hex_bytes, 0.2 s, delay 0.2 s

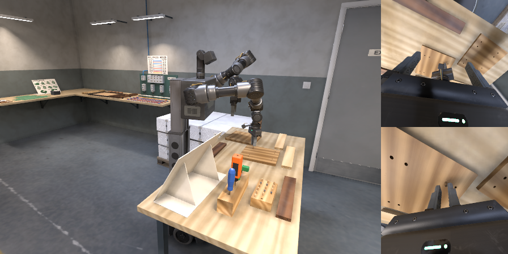R 467 577 1428, 0 100 0, -20 0 98, 17. L 309 347 1451, 0 100 0, 31 0 95, 110. Base. Camera 636, 0 30 95, 100 -1 0

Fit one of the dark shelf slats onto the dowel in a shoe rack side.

8DA6317438047F9A13D85800800800800800800000800800800
